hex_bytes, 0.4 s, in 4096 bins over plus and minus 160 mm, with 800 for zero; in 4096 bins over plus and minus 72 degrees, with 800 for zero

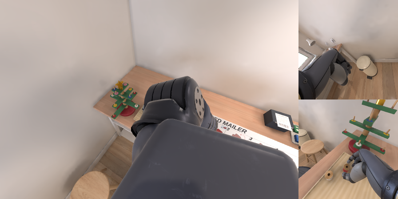R -8 722 433, -12 91 -40, -96 0 28, 21, tips 15 21 124, 15 72 125, 7 44 74, -10 40 66, -21 39 60. L -405 667 -369, -25 97 -4, 96 26 10, 0, tips 21 -44 80, 18 -48 125, 6 -43 74, -10 -40 66, -22 -39 60. Base. Head -71 52. Camera 786, 0 79 61, 100 0 0

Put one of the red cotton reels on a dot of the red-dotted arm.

78284790780B7FF7FBC76800800800800800800800800800800800800800800800800800800800800800FFF800800800800800800800800800800800800800800800800800800800800
